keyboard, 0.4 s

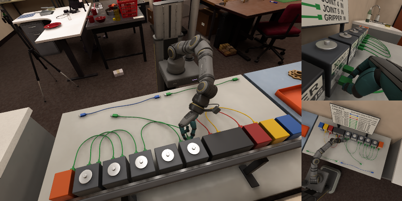R 113 557 294, 10 84 -54, -98 -1 -21, 3, tips 13 29 104, 13 51 105, 5 37 54. Base. Camera 611, -7 72 69, 100 9 0

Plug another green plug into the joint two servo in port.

> d4 s7 e3 l1 x3 index 0 0 -1 middle 0 1 0
